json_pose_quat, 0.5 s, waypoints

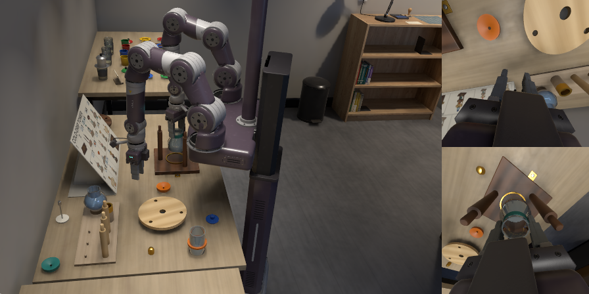R 274 -189 157, -1 0 -100, -42 -91 0, 53. L 344 115 124, 1 0 -100, 5 100 0, 34. Base. Camera -187 1406 1103, 13 -84 -52, -98 -19 6
{"right": {"position": [0.274, -0.189, 0.157], "rotation": [0.002, 0.976, -0.216, -0.002], "gripper": 0.053}, "left": {"position": [0.344, 0.115, 0.124], "rotation": [0.004, 0.024, 1.000, -0.002], "gripper": 0.034}, "base": [0.000, 0.000, 0.000]}

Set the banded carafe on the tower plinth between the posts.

{"right": {"position": [0.273, -0.189, 0.133], "rotation": [0.000, 0.977, -0.215, 0.000], "gripper": 0.051}, "left": {"rotation": [0.003, 0.024, 1.000, -0.001]}}
